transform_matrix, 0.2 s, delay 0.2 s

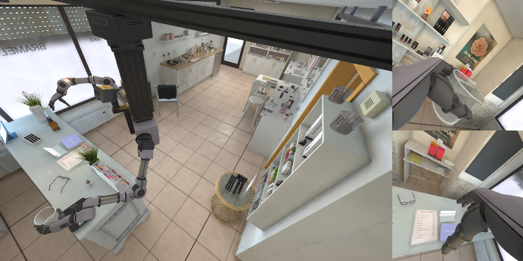R 592 -425 598, 0 0 -100, 100 0 0, 96, tips 15 -12 123, 26 105 124, 5 106 125, -16 106 122, -40 102 103. L 689 407 355, 64 -75 -17, -77 -63 -13, 90, tips 15 6 124, 26 -102 126, 5 -96 126, -15 -97 121, -38 -94 107. Base. Camera 100 1030 1401, -38 -62 -68, -88 46 7
right matrix: 0.000 1.000 0.000 0.592 1.000 0.000 0.000 -0.425 0.000 0.000 -1.000 0.598; gripper: 0.096; thumb: 0.015 -0.012 0.123; index: 0.026 0.105 0.124; middle: 0.005 0.106 0.125; ring: -0.016 0.106 0.122; little: -0.040 0.102 0.103
left matrix: 0.008 -0.767 0.642 0.689 -0.215 -0.628 -0.748 0.407 0.977 -0.132 -0.170 0.355; gripper: 0.090; thumb: 0.015 0.006 0.124; index: 0.026 -0.102 0.126; middle: 0.005 -0.096 0.126; ring: -0.015 -0.097 0.121; little: -0.038 -0.094 0.107
base: 0.000 0.000 0.000

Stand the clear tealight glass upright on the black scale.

right matrix: -0.001 1.000 0.000 0.592 1.000 0.001 0.000 -0.425 0.000 0.000 -1.000 0.598
left matrix: -0.011 -0.813 0.582 0.658 -0.225 -0.565 -0.794 0.396 0.974 -0.139 -0.177 0.255; gripper: 0.075; thumb: 0.018 -0.029 0.125; index: 0.026 -0.085 0.130; middle: 0.003 -0.085 0.126; little: -0.039 -0.096 0.107
